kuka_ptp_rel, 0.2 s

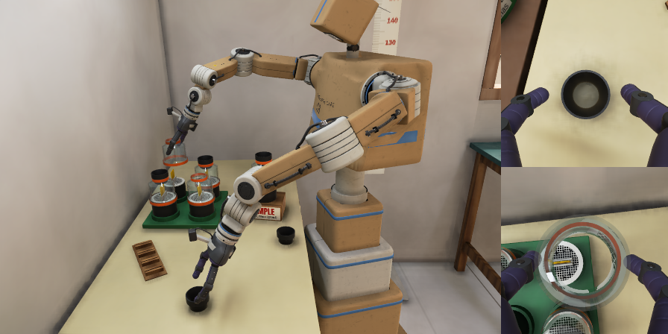R joints 103 21 -111 69 -69 -14 -108, 601 -298 983, 48 -22 -85, -41 -91 1, 84, tips 0 -52 146, 0 48 147. L joints 85 38 -117 75 -33 -17 -145, 571 342 825, 53 -1 -85, -1 -100 0, 74, tips 0 45 146, 0 -45 146. Torso joints 520. Base. Camera 566 1092 1431, -17 -91 -37, -98 20 -4

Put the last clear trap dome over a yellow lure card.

R: PTP_REL {A1 -3.03, A2 -6.36, A3 -0.75, A4 -7.90, A5 1.81, A6 0.68, A7 -0.73}
R: GRIP(69.3)
L: PTP_REL {A1 -0.41, A2 -0.30, A3 -0.04, A4 -0.36, A5 0.17, A6 -0.38, A7 0.23}
L: GRIP(74.1)
